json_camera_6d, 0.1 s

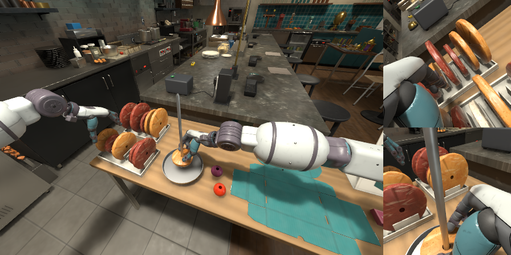R -40 118 630, -54 74 40, -33 -62 71, 27, tips 21 25 153, 22 90 155, 9 55 93. L -426 16 682, 0 74 67, -44 60 -67, 119, tips 22 13 152, 30 -129 154, 6 -130 154. Base. Head 6 41. Camera 624, 0 -75 -66
{"right": {"position": [-0.040, 0.118, 0.630], "rotation": [-0.772, -0.251, -0.584, -0.334, -0.622, 0.708], "gripper": 0.027, "thumb": [0.021, 0.025, 0.153], "index": [0.022, 0.090, 0.155], "middle": [0.009, 0.055, 0.093]}, "left": {"position": [-0.426, 0.016, 0.682], "rotation": [0.898, 0.292, -0.329, -0.440, 0.602, -0.666], "gripper": 0.119, "thumb": [0.022, 0.013, 0.152], "index": [0.030, -0.129, 0.154], "middle": [0.006, -0.130, 0.154]}, "base": [0.000, 0.000, 0.000], "head": [0.101, 0.720]}

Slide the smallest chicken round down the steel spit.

{"right": {"position": [-0.040, 0.119, 0.632], "rotation": [-0.773, -0.249, -0.583, -0.333, -0.623, 0.708], "gripper": 0.017, "thumb": [0.021, 0.033, 0.152], "index": [0.023, 0.083, 0.154], "middle": [0.009, 0.054, 0.090]}, "left": {"position": [-0.426, 0.016, 0.683], "rotation": [0.898, 0.292, -0.329, -0.440, 0.602, -0.667], "gripper": 0.119, "thumb": [0.021, 0.013, 0.152], "index": [0.030, -0.130, 0.154], "middle": [0.006, -0.129, 0.154]}, "base": [0.000, 0.000, 0.000], "head": [0.103, 0.720]}
